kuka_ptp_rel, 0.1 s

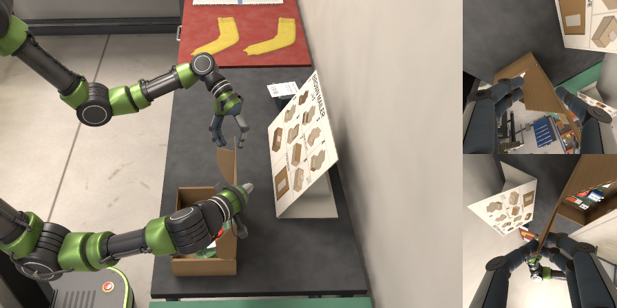R joints 7 19 97 61 -62 166, 667 -96 305, 19 76 -62, -86 -18 -47, 1, tips 0 -9 144, 12 14 147, -12 2 144. L joints 11 24 86 56 -76 144, 662 171 216, 5 -50 -86, 79 -50 34, 50, tips 0 34 146, 12 -33 146, -12 -33 147. Torso joints 697. Base. Camera 635 -803 1151, 2 70 -71, 100 -4 -1

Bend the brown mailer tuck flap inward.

R: PTP_REL {A1 -0.07, A2 -3.45, A3 3.03, A4 1.47, A5 3.55, A6 -2.63}
R: GRIP(0.0)
R: SET_thumb({thumb_x 0.0, thumb_y 2.4, thumb_z -1.3})
R: SET_index({index_x 0.0, index_y -2.7, index_z -1.1})
R: SET_middle({middle_x 0.0, middle_y -1.8, middle_z -0.7})
L: PTP_REL {A1 0.01, A2 -0.05, A3 0.11, A4 0.00, A5 -0.03, A6 0.03}
L: GRIP(50.0)
